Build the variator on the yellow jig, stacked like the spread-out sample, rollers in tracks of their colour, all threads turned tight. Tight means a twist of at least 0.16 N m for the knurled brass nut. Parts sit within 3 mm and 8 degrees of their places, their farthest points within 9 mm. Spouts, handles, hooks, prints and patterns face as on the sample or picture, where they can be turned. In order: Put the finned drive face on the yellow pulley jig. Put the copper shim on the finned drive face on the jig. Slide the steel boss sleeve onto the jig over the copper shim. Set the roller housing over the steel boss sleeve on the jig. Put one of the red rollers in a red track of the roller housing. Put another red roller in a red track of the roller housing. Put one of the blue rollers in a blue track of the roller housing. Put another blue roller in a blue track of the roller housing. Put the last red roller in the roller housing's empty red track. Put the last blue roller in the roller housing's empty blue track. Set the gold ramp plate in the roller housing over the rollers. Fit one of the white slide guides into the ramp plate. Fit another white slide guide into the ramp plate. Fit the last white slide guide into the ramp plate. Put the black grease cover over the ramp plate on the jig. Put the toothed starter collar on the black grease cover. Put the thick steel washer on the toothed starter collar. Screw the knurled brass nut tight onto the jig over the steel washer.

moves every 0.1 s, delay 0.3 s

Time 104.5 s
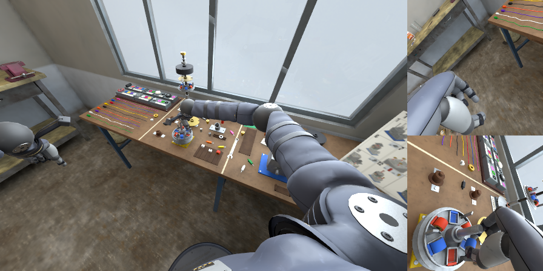C545 R475628400518598511444501583005t516532624i516559626m507545563r490542556l478542551e553567341 L369603324500600500584500445010t515471624i516436625m506457574r490460566l479461559e368538233 E476545

R500502500
R500506501500499500500
R500508501
R500507500
R500504499
hold
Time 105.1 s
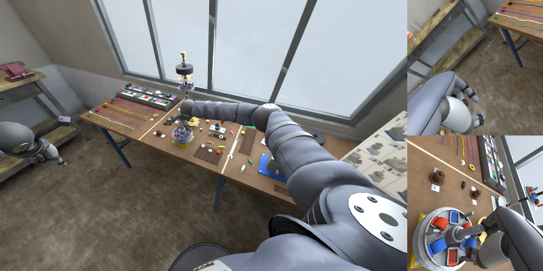C545 R475630400518598511443501582005t516532624i516559626m507545563r490542556l478542551e552568341 L369603324500600500584500445010t515471624i516436625m506457574r490460566l479461559e368538233 E476545

hold
Rt501509498i502491497
R500500500t500503499i500497499
Rt500499500i500501500
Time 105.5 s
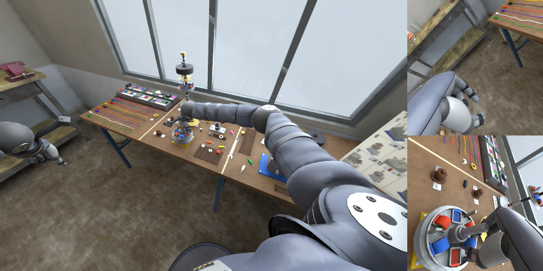C545 R475631400518598511443501582005t516532624i516559626m507545563r490542556l478542551e552568341 L369603324500600500584500445010t515471624i516436625m506457574r490460566l479461559e368538233 E476545

Rt500498500i499502500
Rt500497500i499503500
hold
Rt500498500i500502500
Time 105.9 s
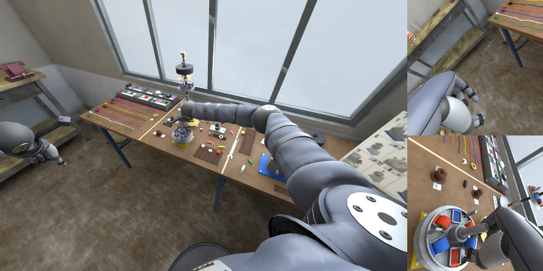C545 R475631400518598511443501582008t515530624i516561626m507545562r490542556l478542551e552568341 L369603324500600500584500445010t515471624i516436625m506457574r490460566l479461559e368538233 E476545

hold
R500499500
R500495500t500498500
R500490500
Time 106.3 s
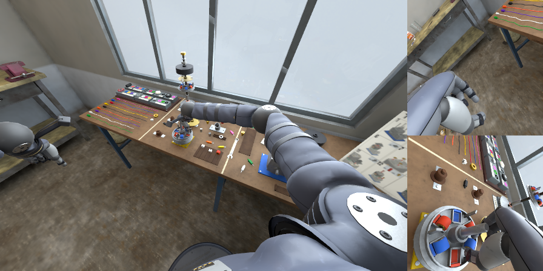C545 R475631400518598511443501582011t516528624i515563626m507545562r490542556l478542551e552568341 L369603324500600500584500445010t515471624i516436625m506457574r490460566l479461559e368538233 E476545

R501487500t500499500
R501487500
R500492500t500501500
R500497500
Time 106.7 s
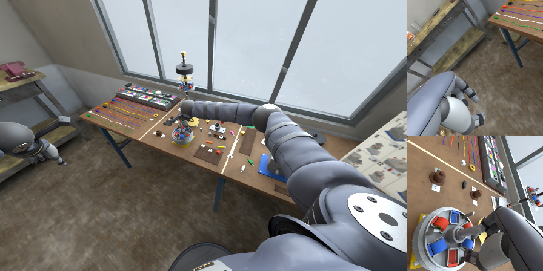C545 R475628400518598511443501582013t516527624i515563626m507545562r490542556l478542551e553567341 L369603324500600500584500445010t515471624i516436625m506457574r490460566l479461559e368538233 E476545

Ri500501500m500500501r500500501
Rt500502500i500502500m500500502r500498503l500500503
R500499500t499499500i499504499m500499507r500498506l501498505
R500494500500502500500t499498500m500499504r500499504l500499503
R501488499500506500500i500502500m500499507l501498504
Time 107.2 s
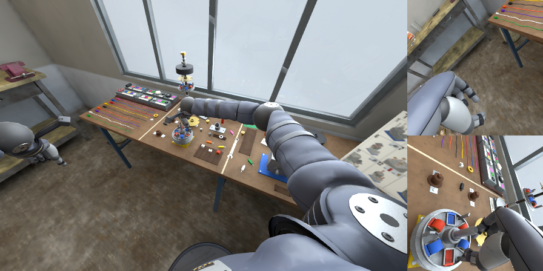C545 R475626400518598511443501582012t516528624i515564626m507545563r490542556l478542551e553566341 L369603324500600500584500445010t515471624i516436625m506457574r490460566l479461559e368538233 E476545

R506480495500512500500m499500505r500500502l501499504
R514476490501518500500m499500505l501499503
R527488482501521500500r500500502e517491500
R538506474500521500500r500500502l500500501
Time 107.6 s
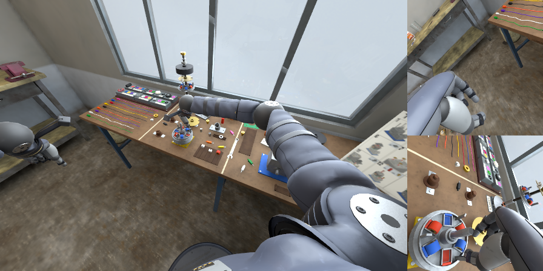C545 R476623400519598509449501586014t515526624i515568625m507543570r490541561l478539557e553565341 L369603324500600500584500445010t515471624i516436625m506457574r490460566l479461559e368538233 E476545

R543515471499521500500r500500502
R544518471499521500500r500500502
R543518471500522500500
R542518470500524499500e523507493
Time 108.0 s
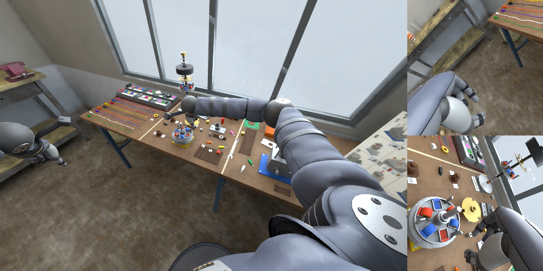C545 R490621389520598504480500598015t515526624i515568626m506543574r490540564l478539559e563564340 L368604324500600500584500445010t515471624i516436625m506457574r490460566l479461559e368538233 E476545

R542517470500524499500e521506493
R542518472499524499500e520509492
R534523478499523500500e512513493
R523527485499520500500e503515495
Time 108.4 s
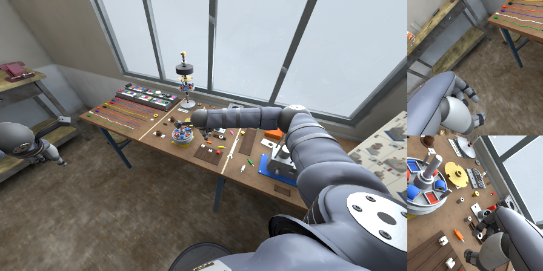C545 R509628377520598498514499599015t515526624i515568626m506543574r490540566l478539559e574567337 L369603324500600500584500445010t515471624i516436625m506457574r490460566l479461559e368538233 E476545

R511525492499512499500e498511498
R503518497500505499500
R500509499
hold
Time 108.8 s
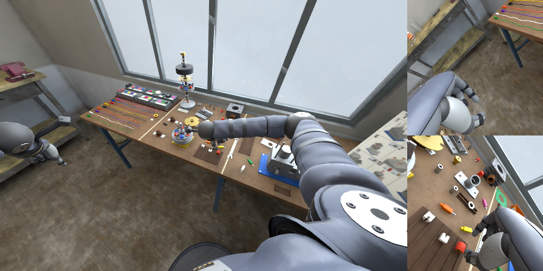C545 R519638369519598492541500591015t515526624i515568626m506543574r490540566l478539559e577572335 L368603324500600500584500445010t515471624i516436625m506457574r490460566l479461559e368538233 E476545

R500500500 L501499500
hold
R500501500
R500505500
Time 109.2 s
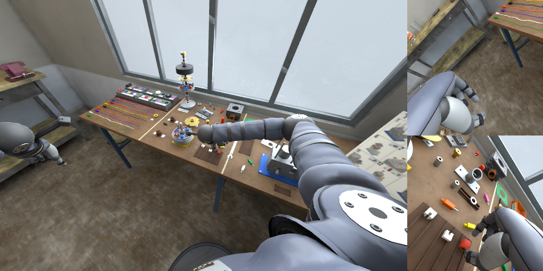C545 R519640369519598492542499591015t515526624i515568626m506543574r490540566l478539559e577573335 L369603324500600500584500445010t515471624i516436625m506457574r490460566l479461559e368538233 E476545

R501510500499500501500
R501511500
R501509500
R500506499
